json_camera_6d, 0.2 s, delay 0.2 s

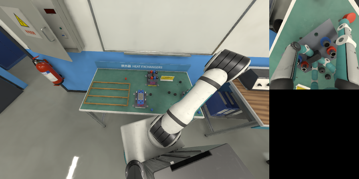R 531 92 899, 0 57 82, -95 -26 18, 15, tips 0 -16 133, 100 -32 140, 7 13 133, -7 13 133, -90 -29 145. Base. Camera 829, 0 -58 -82
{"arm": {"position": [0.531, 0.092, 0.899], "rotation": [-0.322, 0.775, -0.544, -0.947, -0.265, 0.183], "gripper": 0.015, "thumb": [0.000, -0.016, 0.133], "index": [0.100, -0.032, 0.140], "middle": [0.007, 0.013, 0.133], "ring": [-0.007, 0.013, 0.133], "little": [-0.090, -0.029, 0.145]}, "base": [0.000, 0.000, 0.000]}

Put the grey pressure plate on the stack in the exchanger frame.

{"arm": {"position": [0.503, 0.073, 0.873], "rotation": [-0.305, 0.778, -0.549, -0.952, -0.252, 0.172], "gripper": 0.000, "thumb": [0.000, 0.002, 0.117], "index": [0.101, -0.032, 0.140], "middle": [0.003, -0.005, 0.119], "ring": [-0.002, -0.005, 0.118], "little": [-0.089, -0.029, 0.145]}, "base": [0.000, 0.000, 0.000]}
